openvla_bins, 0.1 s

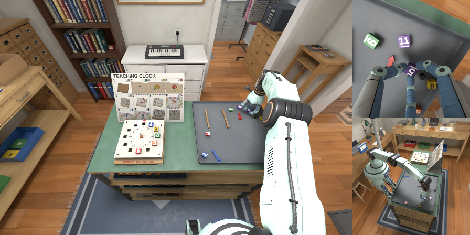R 474 -51 895, 3 59 80, 98 13 -13, 24, tips 0 -18 145, 19 9 146, -18 9 147. Base. Head 0 50. Camera 702, 0 -64 -77

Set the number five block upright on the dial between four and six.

118 124 116 127 120 117 16 128 128 128 128 128 128 128 128 128 128 128 128 128 128
